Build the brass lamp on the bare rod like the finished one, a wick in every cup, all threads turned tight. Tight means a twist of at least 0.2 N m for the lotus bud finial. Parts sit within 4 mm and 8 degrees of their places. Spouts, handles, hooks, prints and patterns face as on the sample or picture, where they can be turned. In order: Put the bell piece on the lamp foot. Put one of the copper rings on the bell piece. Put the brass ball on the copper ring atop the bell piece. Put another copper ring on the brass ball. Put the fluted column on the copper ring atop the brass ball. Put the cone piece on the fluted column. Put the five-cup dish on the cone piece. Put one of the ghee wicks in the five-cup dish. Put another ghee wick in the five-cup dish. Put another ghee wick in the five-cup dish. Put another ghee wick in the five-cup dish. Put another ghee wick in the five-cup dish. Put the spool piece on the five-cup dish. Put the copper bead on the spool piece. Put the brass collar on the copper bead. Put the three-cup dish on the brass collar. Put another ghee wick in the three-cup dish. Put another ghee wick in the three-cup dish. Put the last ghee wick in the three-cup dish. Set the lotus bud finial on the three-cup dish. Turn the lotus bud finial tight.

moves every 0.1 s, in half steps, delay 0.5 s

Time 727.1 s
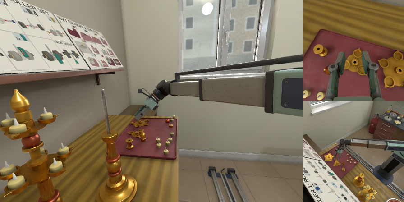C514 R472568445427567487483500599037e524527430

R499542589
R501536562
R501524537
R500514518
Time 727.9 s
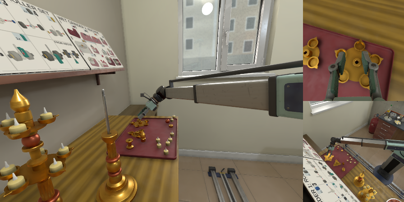C514 R472581479427567488483500599037e523539463

R500510498
R500520498
R500534498
R498542499
R498538499
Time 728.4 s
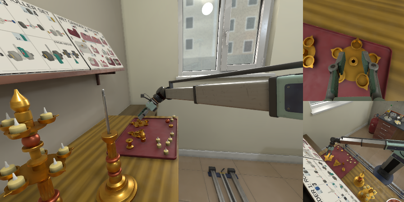C514 R472581480427567488484500599037e522539464

R498528500
R500514500
hold
hold
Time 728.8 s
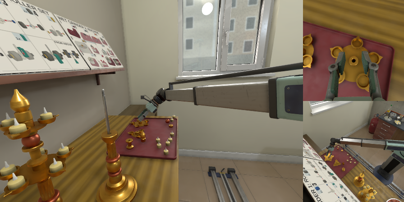C514 R471586479427567488484500599037e522543463

R500502500500500500476
hold
R500500500
hold
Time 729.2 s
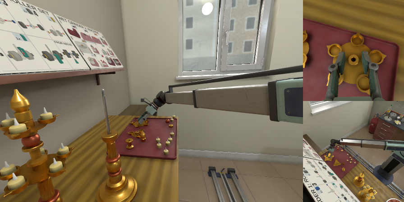C514 R471589479427567488484500599037e522546463

hold
hold
hold
hold
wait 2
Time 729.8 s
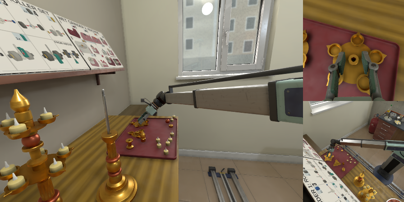C514 R471589479427567488484500599035e522546463

R500492500
R500482500
R500456500
R500428498
R500402492500500502500
R502390481500498502500
R499390455500496502500
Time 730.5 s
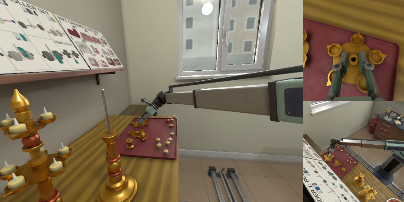C514 R471589479427567488484500599024e522546463

R498396431500494502500
R495408404500492500500
R494414390500490500500
R492418383500488500500
